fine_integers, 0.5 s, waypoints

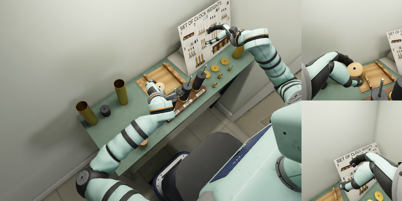R 469 -351 321, 63 44 -65, 57 -82 0, 58, tips 12 4 104, 20 75 106, 5 75 105. L 444 -45 238, 12 -58 -80, -99 -9 -9, 38, tips 13 -13 105, 20 -64 105, 6 -64 105. Base. Camera 186 235 866, 34 -31 -89, -65 -76 2
46884,-35080,32112,-25177,-7939,-11684,5815,1247,386,10427,1996,7452,10569,524,7469,10523,44417,-4522,23788,19549,-18406,7296,3793,1287,-1339,10451,2033,-6404,10548,557,-6381,10528,0,0,0

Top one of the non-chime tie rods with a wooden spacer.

46876,-35107,32127,-25178,-7949,-11682,5823,1259,316,10445,1990,7436,10493,517,7451,10481,42424,-8726,30007,18366,-19011,5744,2300,1496,-4119,9665,1868,-4947,10258,509,-4923,10104,2,13,-3
